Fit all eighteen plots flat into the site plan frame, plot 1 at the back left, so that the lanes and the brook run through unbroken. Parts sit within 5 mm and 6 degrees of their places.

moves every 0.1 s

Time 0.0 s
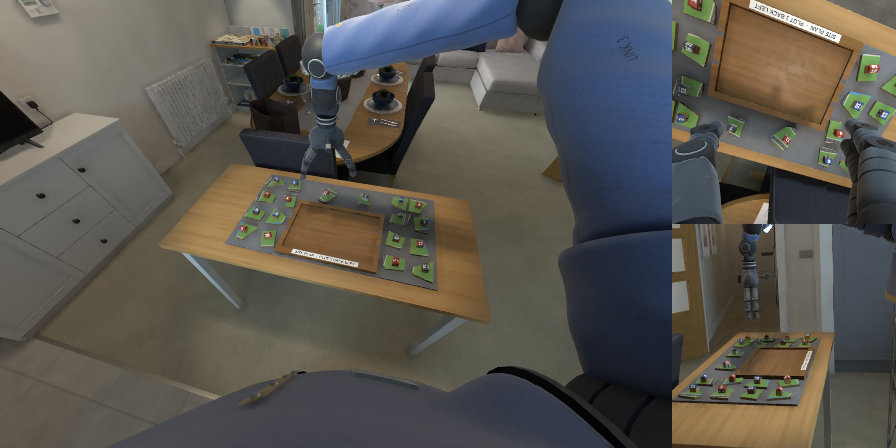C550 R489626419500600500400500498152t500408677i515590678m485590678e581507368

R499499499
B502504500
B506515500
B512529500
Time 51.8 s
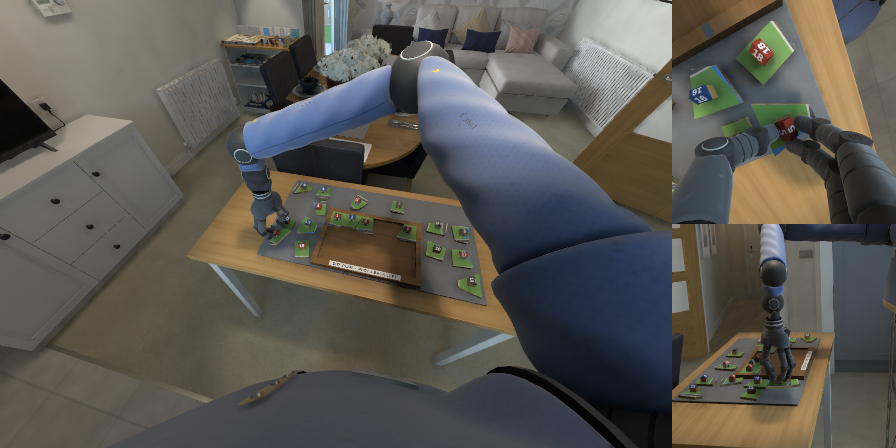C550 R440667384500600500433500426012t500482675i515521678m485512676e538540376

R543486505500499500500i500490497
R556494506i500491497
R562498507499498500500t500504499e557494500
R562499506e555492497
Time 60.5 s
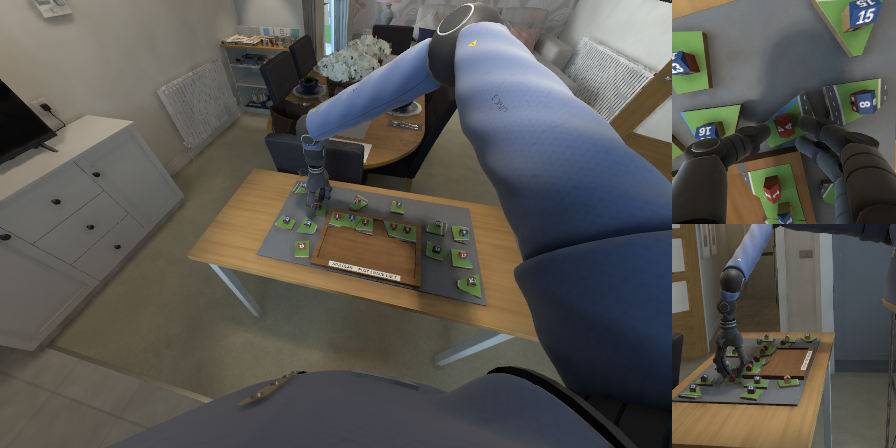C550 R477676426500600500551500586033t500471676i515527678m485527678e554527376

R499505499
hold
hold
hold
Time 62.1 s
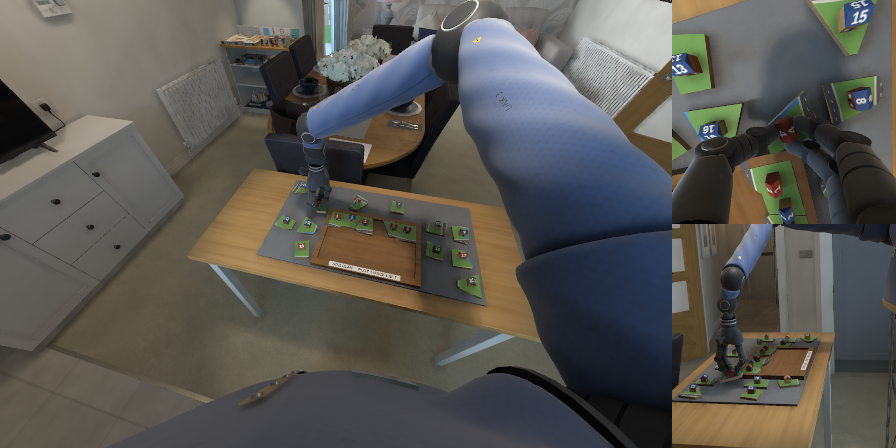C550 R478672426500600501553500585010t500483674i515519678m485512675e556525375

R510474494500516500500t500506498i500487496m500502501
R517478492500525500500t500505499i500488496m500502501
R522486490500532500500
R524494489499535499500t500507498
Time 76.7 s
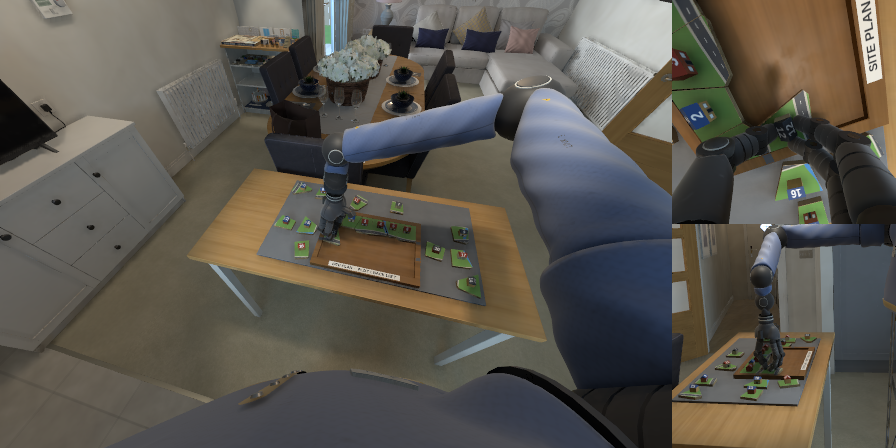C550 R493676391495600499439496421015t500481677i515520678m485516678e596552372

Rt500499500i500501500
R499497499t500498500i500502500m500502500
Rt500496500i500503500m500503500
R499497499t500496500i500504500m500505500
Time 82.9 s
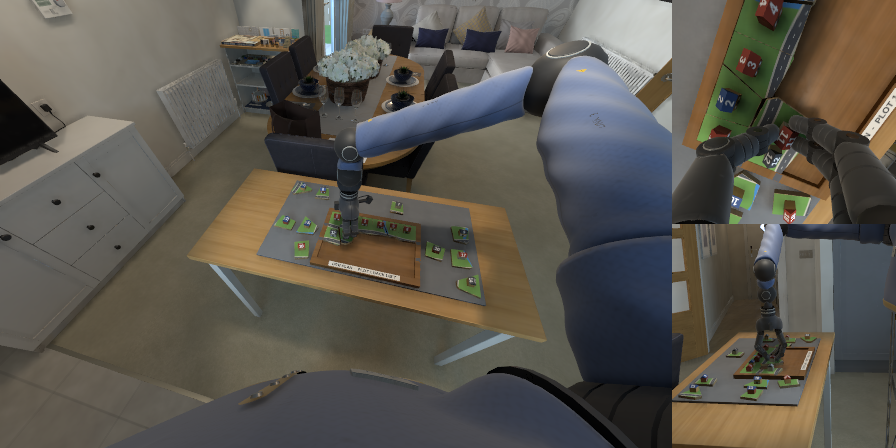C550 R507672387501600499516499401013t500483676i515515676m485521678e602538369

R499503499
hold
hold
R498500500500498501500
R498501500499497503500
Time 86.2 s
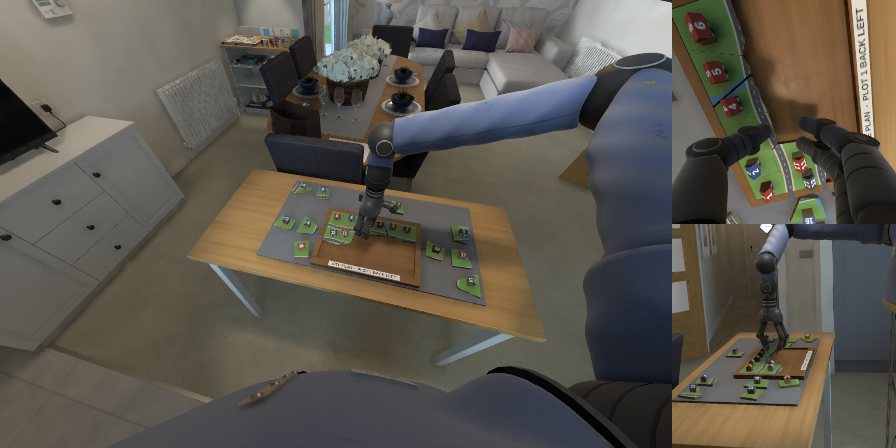C550 R528666385498600499440498420034t500471677i515527678m485528678e624540359

R532499491500537499500e531508481
R532499491500537499500e532506480
R532498491500537499500e531507479
R532499492499537499500e531508478
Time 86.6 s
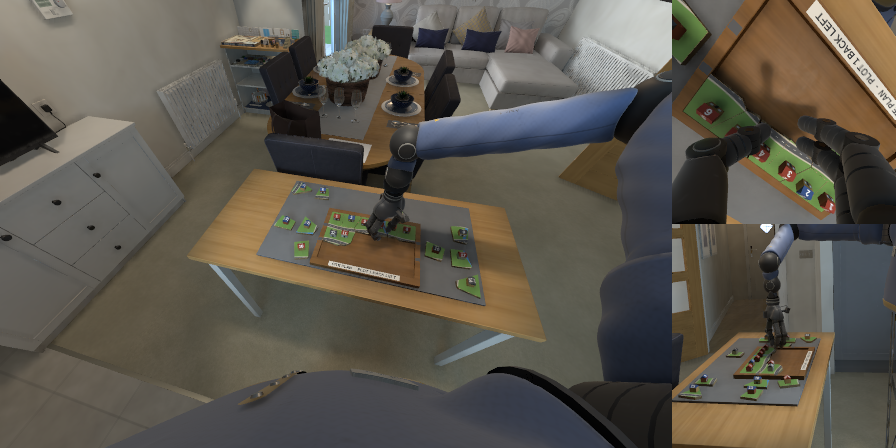C550 R540667382498600500410498456034t500471677i515527678m485528678e637542350

R532499491499537500500e531506476
R532499492500537499500e529503477
R533499491500538499500
R532499491499538499500
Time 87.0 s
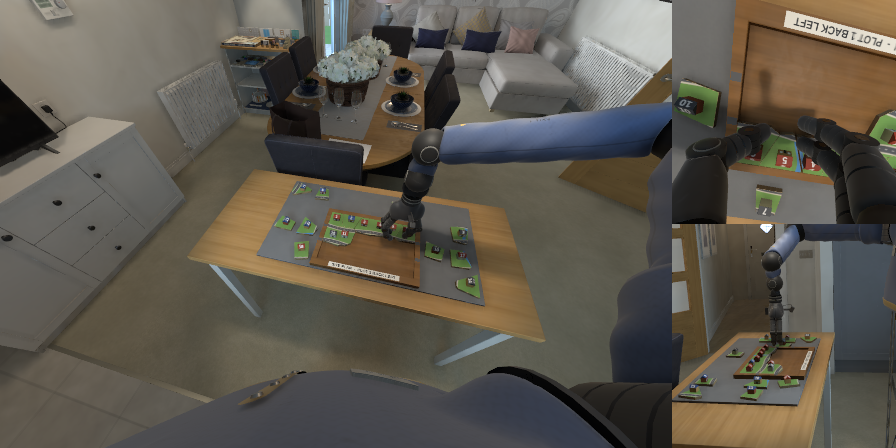C550 R556668379498600501401498517034t500471677i515527678m485528678e649545341

R532499491499537499500
R532498492500537499500e525504474
R532499492500537499500e525504473
R532498491500537500500e525503471
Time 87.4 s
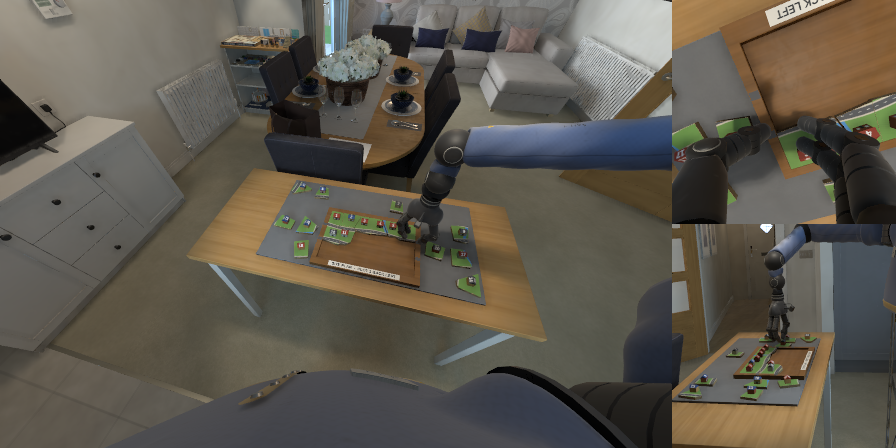C550 R570666376499600501424499565034t500471677i515527678m485528678e660545330

R532498491500537500500
R532499491500537499500
R532500492499536499500
R528499493499533500500
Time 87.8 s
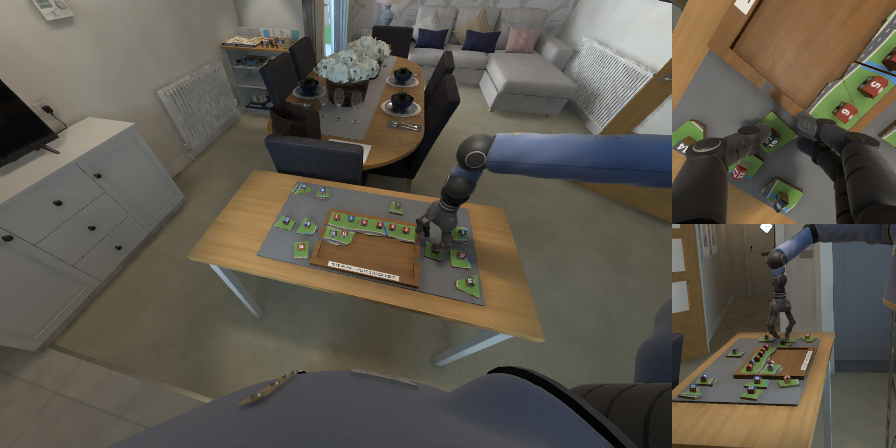C550 R582668373499600501462499593034t500471677i515527678m485528678e669549318

R524501493500529500500e515503476
R518505494500521499500e511502484
R511507496500513499500
R504506499500507500500
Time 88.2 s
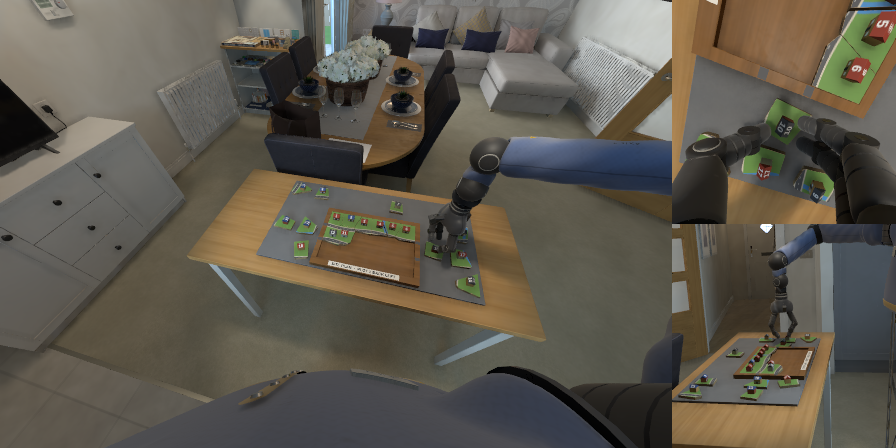C550 R590669371500600500494500600034t500471677i515527678m485528678e673549311

R500506499
hold
hold
hold
R499504499
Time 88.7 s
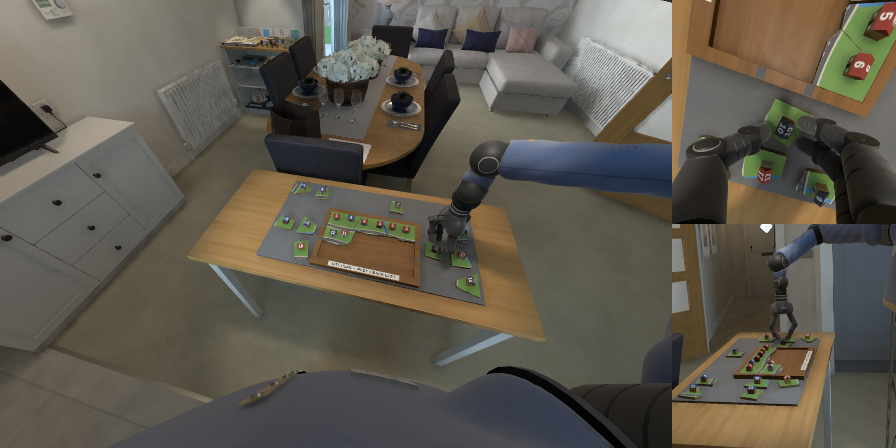C550 R590671371499600500497500600034t500471677i515527678m485528678e673550311

R499509499
R499512499
R499512499
R499509499
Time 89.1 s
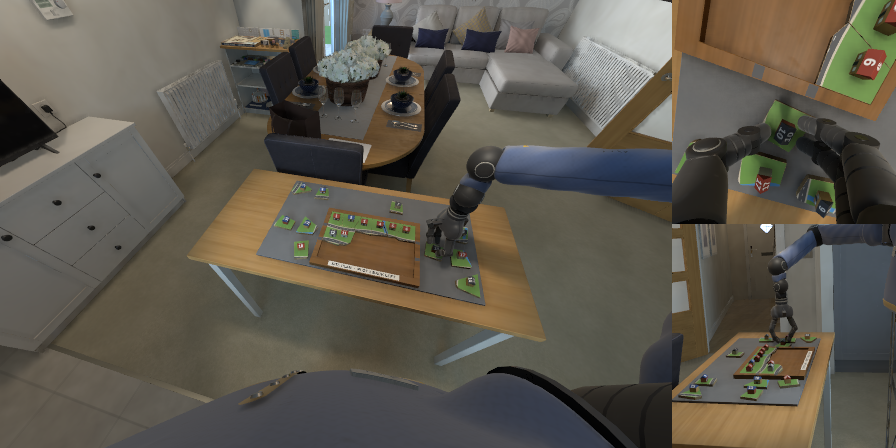C550 R590675371499600500496500600034t500471677i515527678m485528678e673552312

R499505499
hold
hold
hold
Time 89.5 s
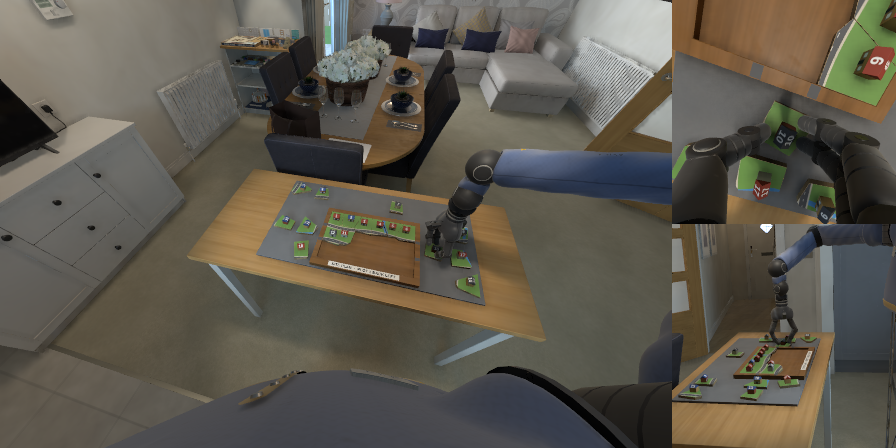C550 R590678371499600500496500600034t500471677i515527678m485528678e673553312

R499499499t500506500i500496500m500495500
hold
Rt500506500i500496500m500495500
R499499499t500505500i500496500m500495500
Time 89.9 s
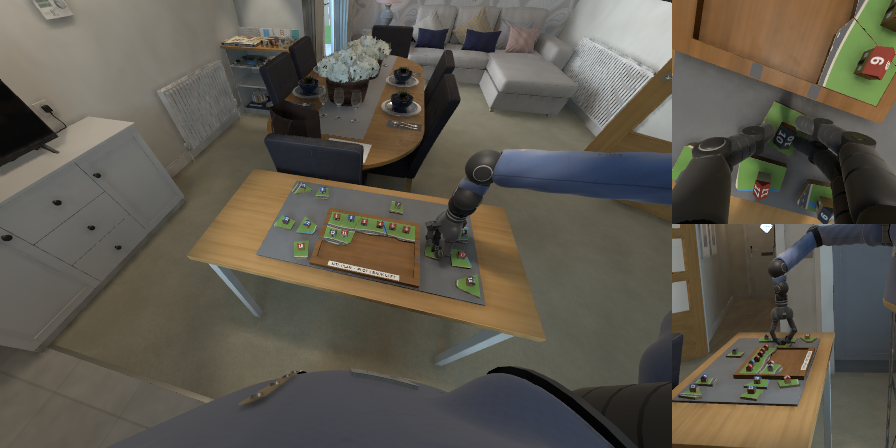C550 R590678371499600500496500600024t500477677i515524678m485523678e673553312

Ri500496500m500495500
Ri500496500
Rt500504498i500499499m500498499
R499498499t500510496i500495498m500493497
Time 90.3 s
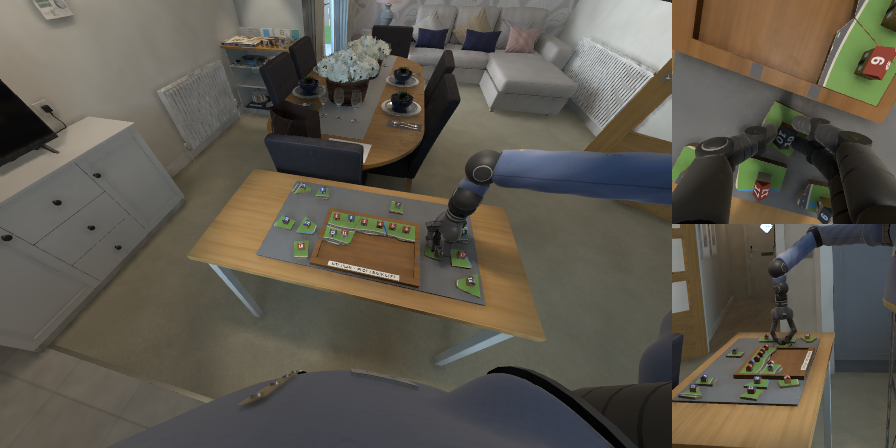C550 R590678371499600500496500600017t500480676i515519677m485521678e673553312

R499493499t500514494i500493497m500490496
R499487499500499500500t500511496
R497479500500497500500i500496499m500488496e501491499
R493474501500493500500i500498500
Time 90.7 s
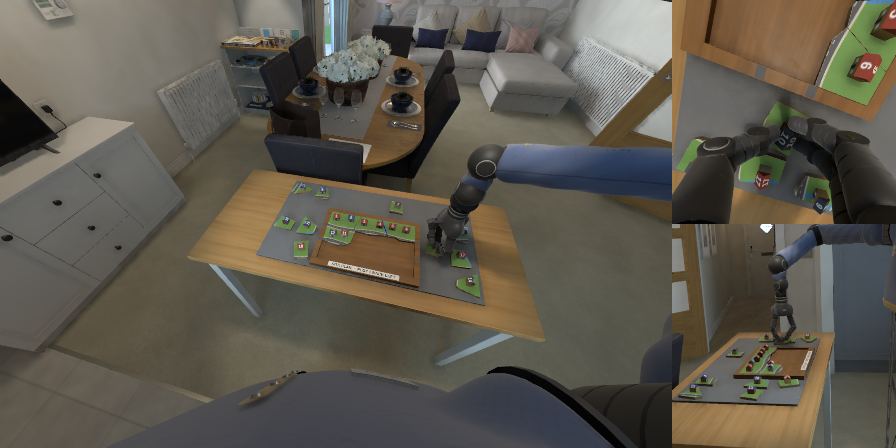C550 R590673371499600500493500600011t500484675i515514675m485521678e673552311

R486474502500483500500t500507497i500499500
R480479503500474500500t500507498m500489497
R475486504500468500500t500506498i500501500m500491497e488491518
R473493504500465500500t500505498m500490497e485494521
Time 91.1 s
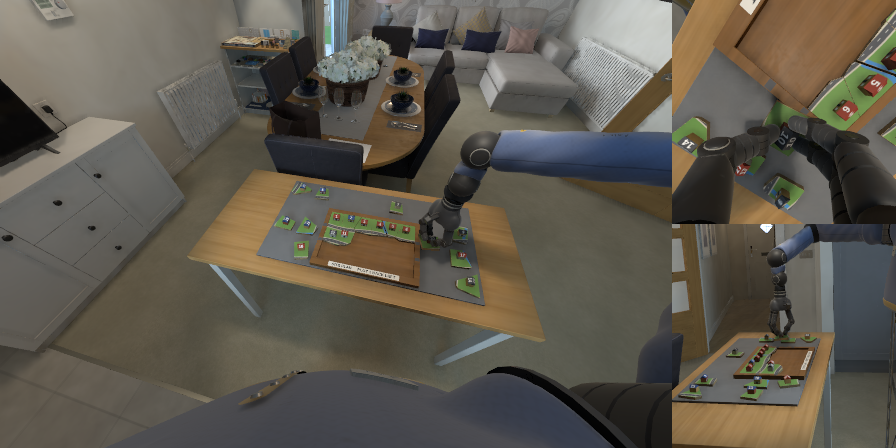C550 R583666373499600500462499592012t500484675i515514676m485521678e670547317

R472497504500463500500t500505498m500492497e484496522
R472499504500463500500t500504499m500493498e485498521
R472498504500463500500m500491497e483497522
R472499504500463500500e482497522
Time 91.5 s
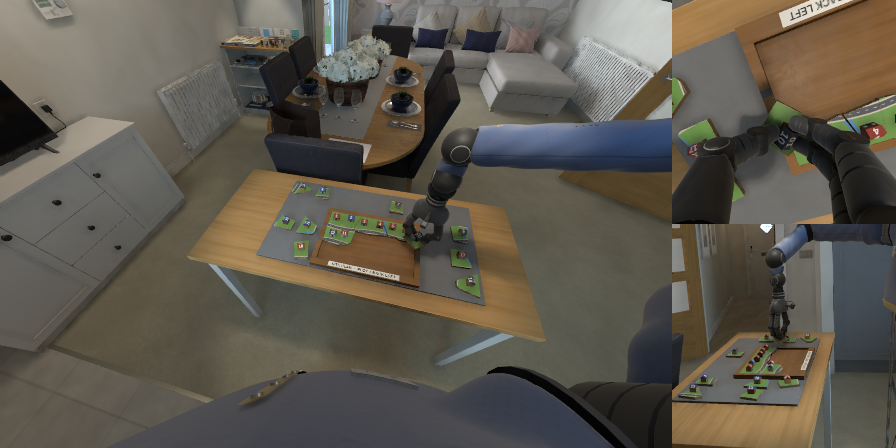C550 R570665375499600500416500554013t500483676i515515676m485521678e662545327

R472498504500464501500
R473498504500464501500
R473498504500463500500i500501501m500492498
R472499505500463500500t500504499m500493498e478495522
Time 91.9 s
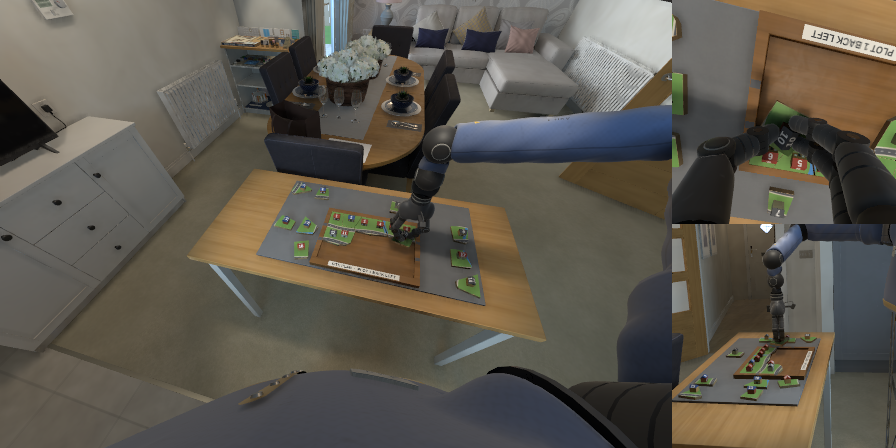C550 R559665377499600499400499503013t500483676i515516676m485521678e654544336

R472499505500463500500
R472498504500463500500t500503499i500501500m500494498
R472498504500463501500t500502499
R472498504501463501500i500502501m500495499e479495517
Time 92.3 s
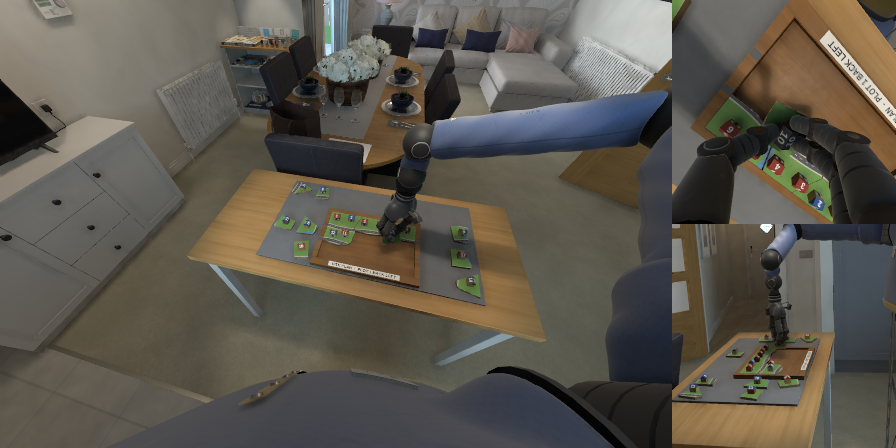C550 R548665379499600498413499451014t500482676i515517677m485521678e644542345

R473498504501463501500t500502500
R472498504500463500500t500503499i500501500m500494498
R472499504500463500500
R472499505500463500500t500503499m500495499e474495517
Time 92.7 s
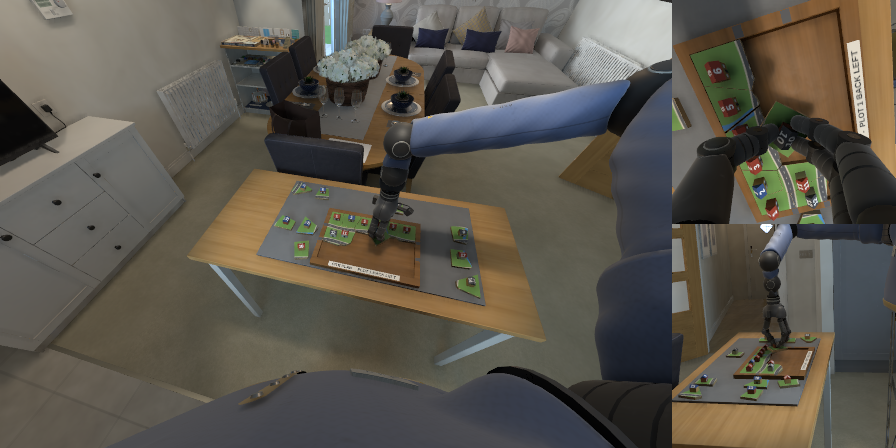C550 R536665381500600498451499413015t500482677i515518677m485520678e634540353

R473499504500464500500e474493516
R473499503500465500500e475494515
R475502504501467501500e479498512
R479506503501472501500
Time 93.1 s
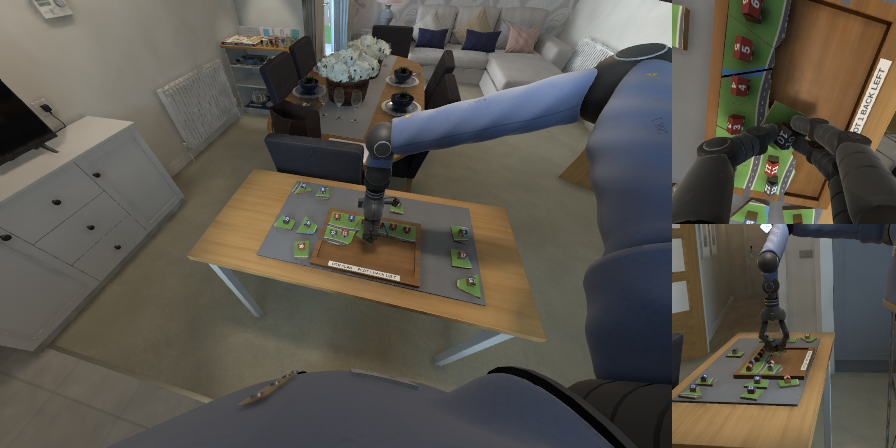C550 R526666383501600499499499400015t500482677i515518677m485521679e622536360

R485511501500479500500
R490513501500487500500t500502499
R494512500500494500500i500501501m500496499
R497508499501498500500
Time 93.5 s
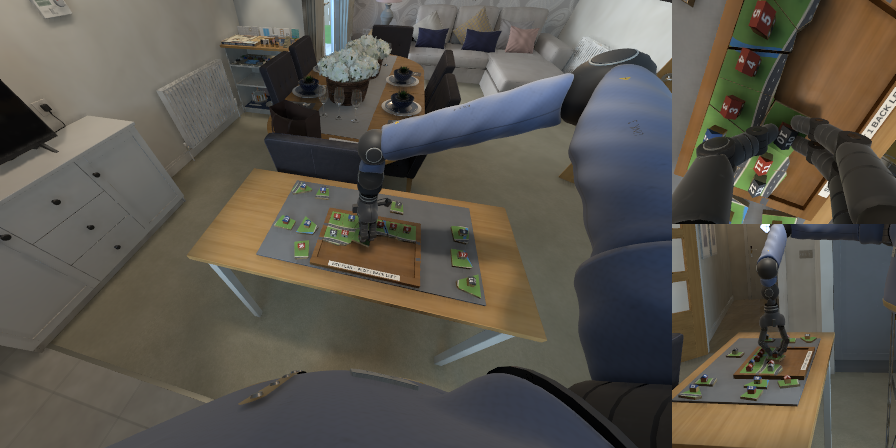C550 R523671384501600499516498401016t500481677i515518677m485520679e617539363

R499504498m500495498
Rt500503499i500499500
R499498499500500500500
hold
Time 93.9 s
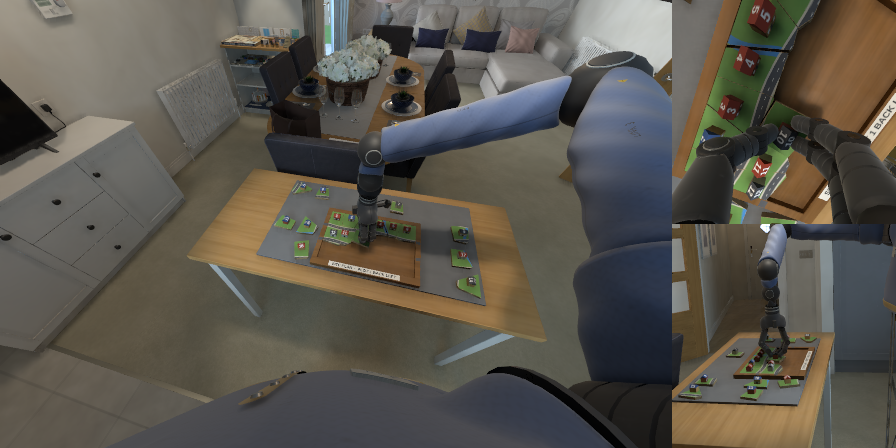C550 R523672384501600499516499401016t500481677i515518678m485520678e617540363

Rm500496499
R499500499499498500500
R498500500499497500500
R498500500
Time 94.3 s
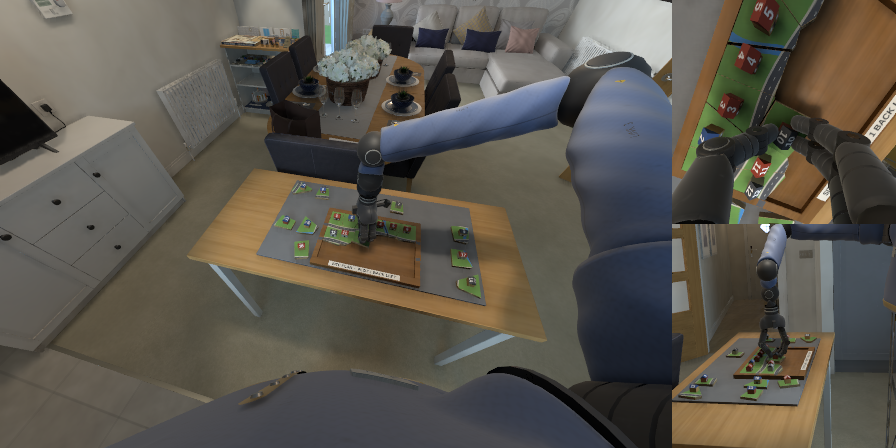C550 R522673384501600498519498402016t500481677i515518678m485520678e616540363

R498500499
R499503499i500501500m500496499
R499504499
R499504500
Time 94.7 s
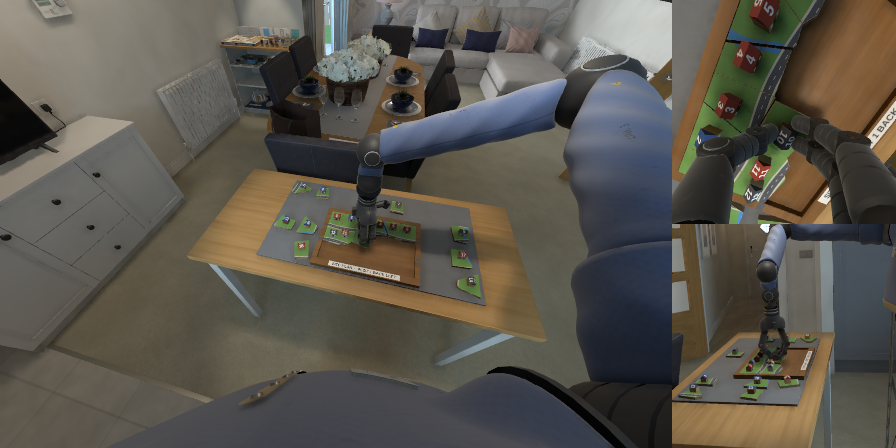C550 R522674384501600498519498402016t500481677i515519678m485520678e616541363

R499502500
R499501500
R499501500i500499500m500495498
R499502500
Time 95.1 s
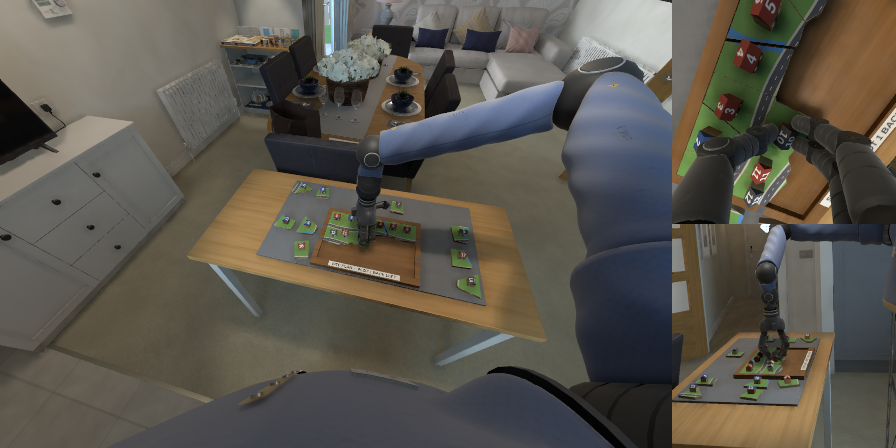C550 R522675384501600498519498402016t500481677i515519678m485520678e616542363

R499502500
R499501499m500496499
R499500499
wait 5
R500499498
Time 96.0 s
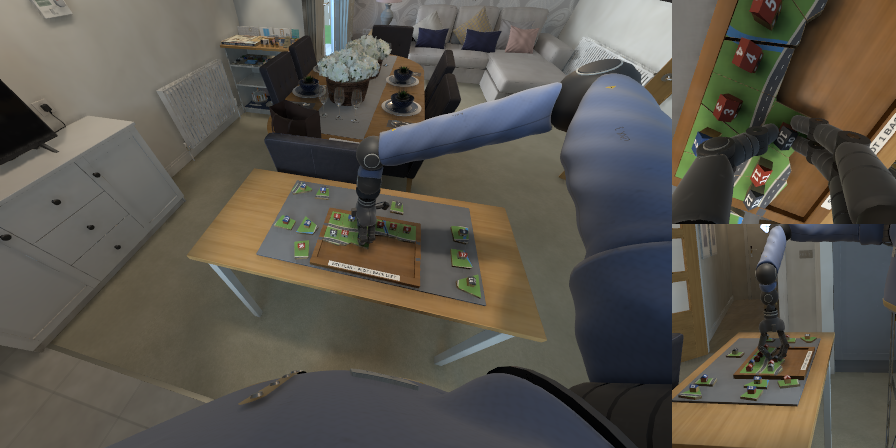C550 R522676385501600498519498402015t500482677i515518678m485520678e616543364

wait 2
R499499499
Rt500502500m500497499
Rt500501500m500499500
R499498499t500499500i500501500m500501500
Rt500498500i500503500m500502500
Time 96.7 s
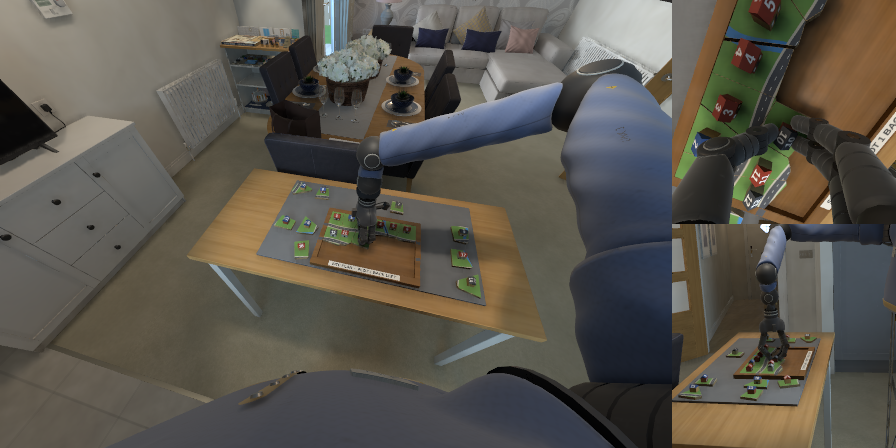C550 R522676384501600498519498402016t500481677i515518678m485521678e616543363

R499498499t500496500i500504500m500503500
R499497499t500495500i500505500m500504500
R499496499t500492500i500507501m500507500
R499493499m500504500
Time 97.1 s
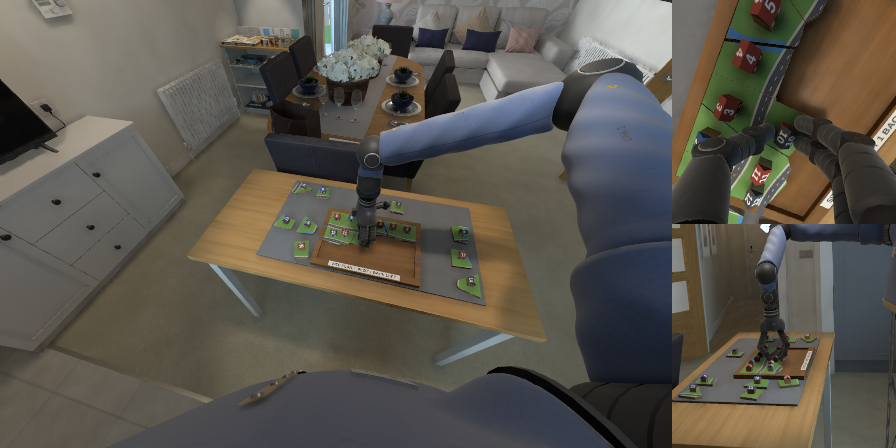C550 R522676384501600498519498402027t500475677i515524678m485525678e616542363

R500488500500501499500
R503482504500508499500i500502500e505490497
R506479508500516500500e508490495
R511482512500525500500e513495493
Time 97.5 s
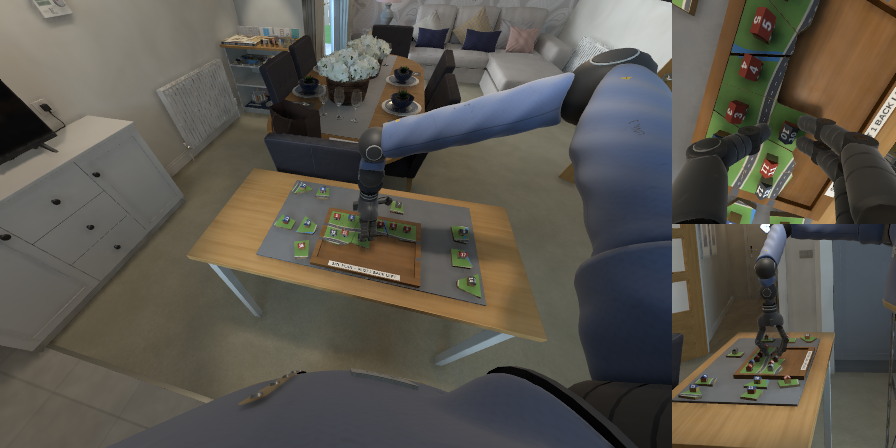C550 R524669386501600498507498400034t500471677i515527678m485527678e618539362

R515488514500532500500e515501492
R516495516500536500500e515507492
R516497517500537500500e513509493
R516499517500537499500e512510494
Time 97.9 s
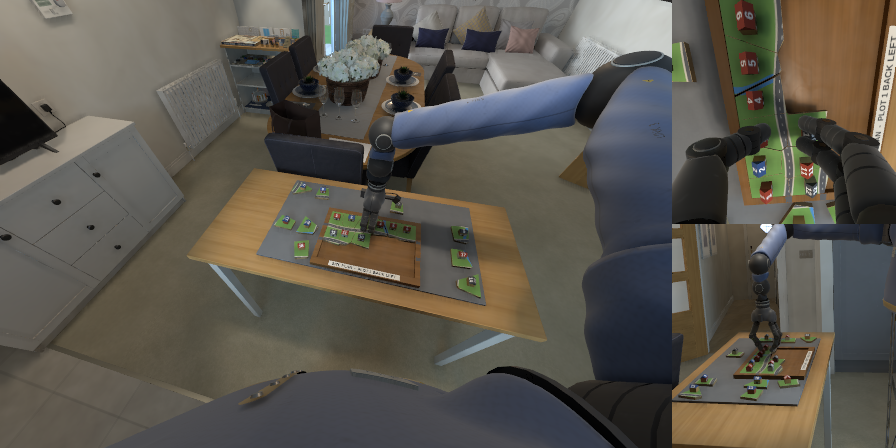C550 R529666392500600498465498406034t500471677i515528678m485527678e624539359

R516499517500537499500e512509494
R516499517501537500500e512509493
R517498517501536500500
R516499515501536499500e508500495
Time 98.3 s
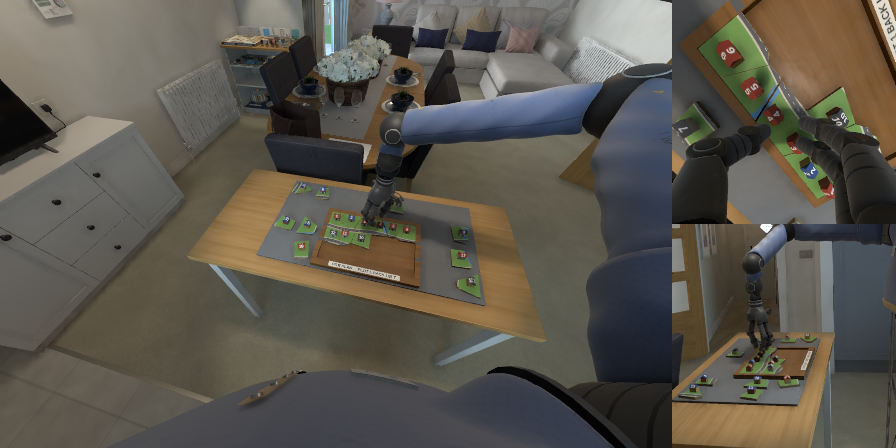C550 R538667401499600498418498443034t500471677i515528678m485527678e629543356

R516499516500537499500e504493497
R515498517500537499500e505497497
R516498517501537500500e508505495
R516499516501537499500e507509496
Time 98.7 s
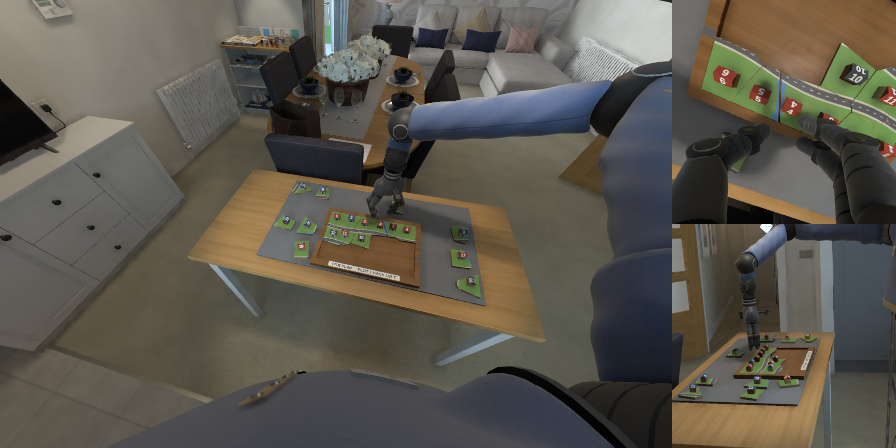C550 R545667408498600499400498494034t500471677i515528678m485527678e631542354

R516499517501537499500e507510496
R516499517500536499500e506510497
R516499516500536499500e504501498
R515497517501537500500e501493499
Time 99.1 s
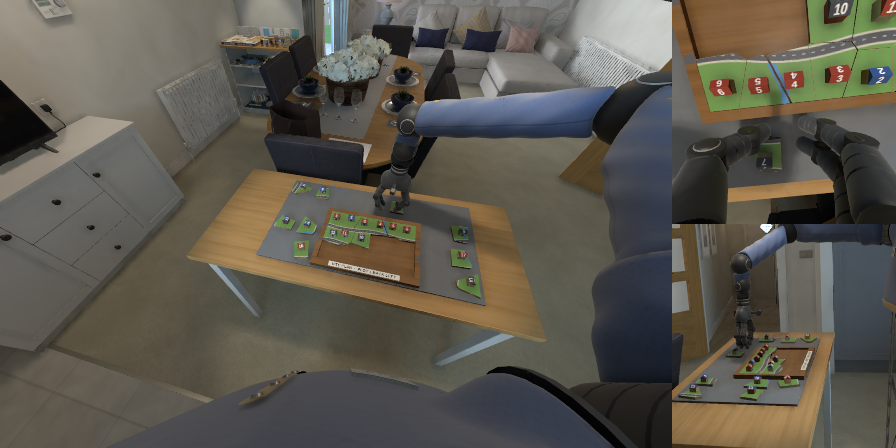C550 R552667416499600499411499546034t500471677i515528678m485527678e633544353

R515498517501537499500e502498499
R517499516500537499500e502506499
R516499516500536499500e503510499
R516500516500535499500e503511499
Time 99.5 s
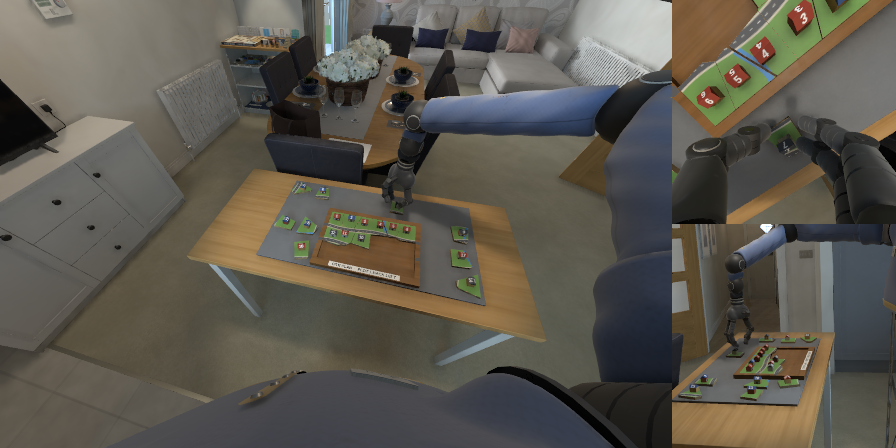C550 R559667423499600500448500585034t500471677i515528678m485527678e634544353

R514501515501533499500e499504501
R511505512501527499500e495496503
R507505509500521500500e496499503
R504507504500513500500e498505502
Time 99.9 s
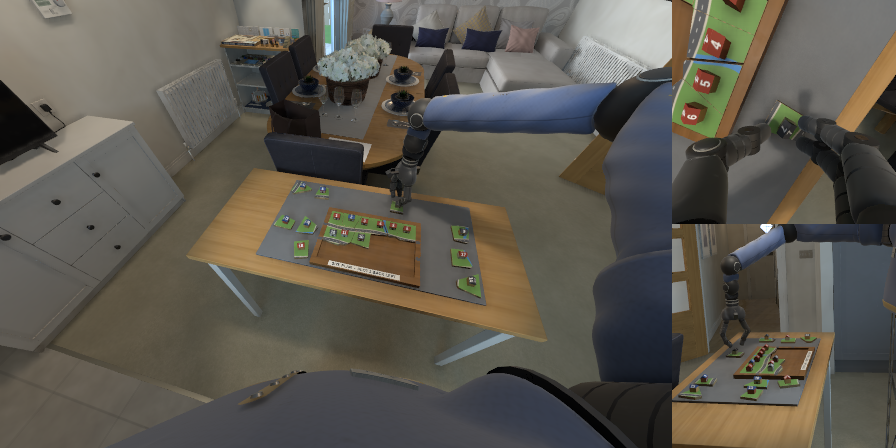C550 R564669429499600500486500599034t500471677i515528678m485527678e633543353

R503505502501506500500e499506501
Re500506500
hold
R499499498500500500500
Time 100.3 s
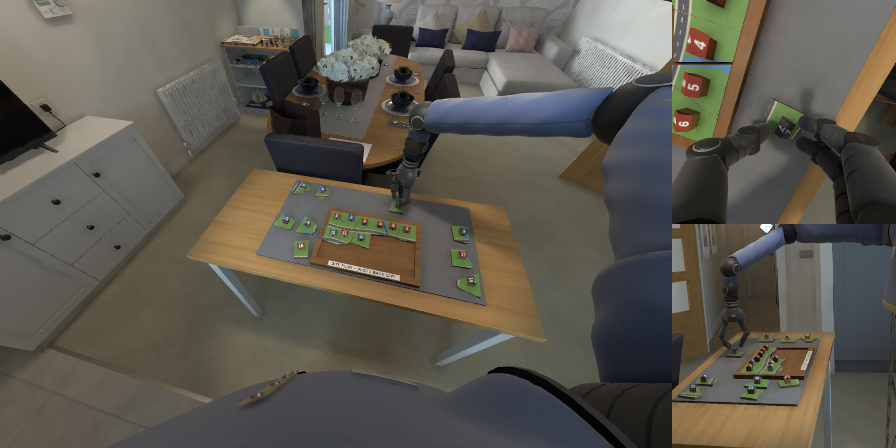C550 R565670429499600501491499600034t500471677i515528678m485527678e633544353

hold
hold
hold
R499503499e496502503
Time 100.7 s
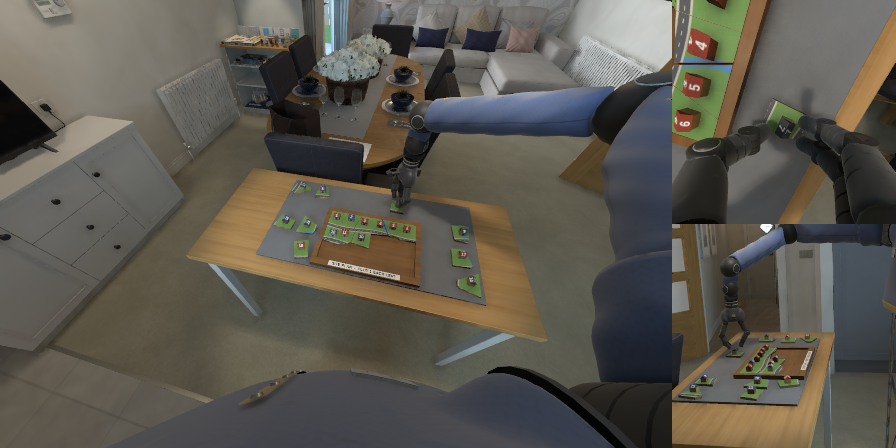C550 R565670430499600501492499600034t500471677i515528678m485527678e633544353

R499509499e496504503
R498512499
R499514498
R499506500
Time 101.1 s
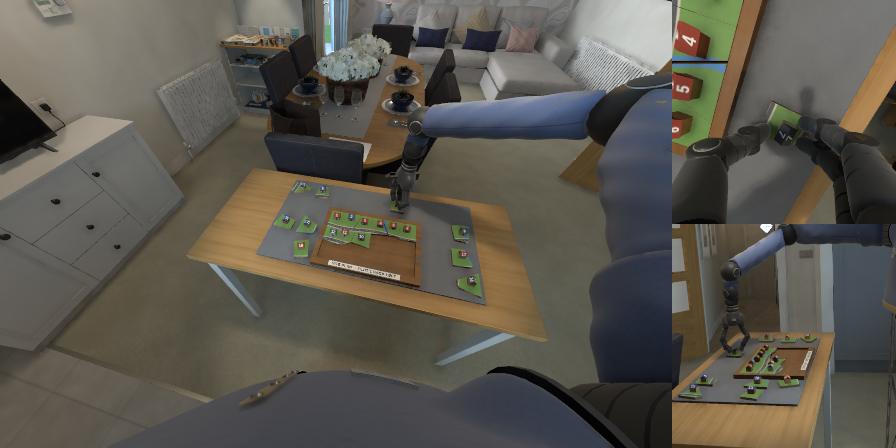C550 R565675430499600500492500600034t500471677i515528678m485527678e632546354

R499505499
hold
hold
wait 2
R500499499t500505500i500495500m500495500
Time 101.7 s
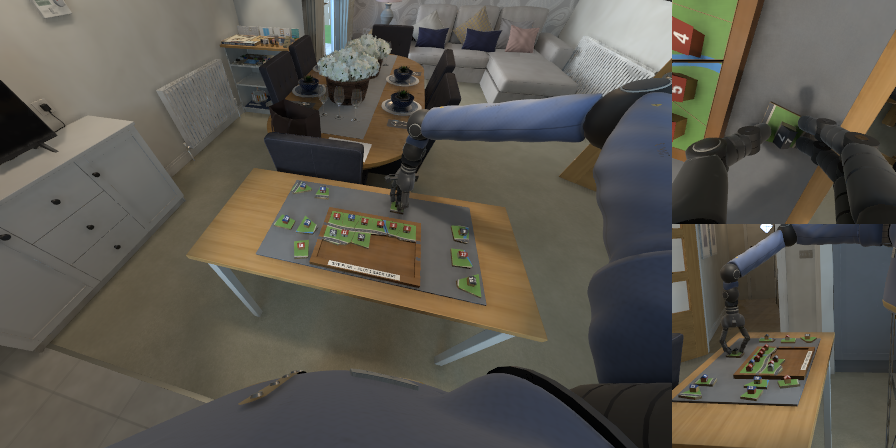C550 R565677430499600501492499600034t500471677i515528678m485527678e632547354

Rt500506500m500494500
Rt500506500i500495500m500494500
R499499499t500505500i500494500m500494500
Rt500503499i500498499m500498499
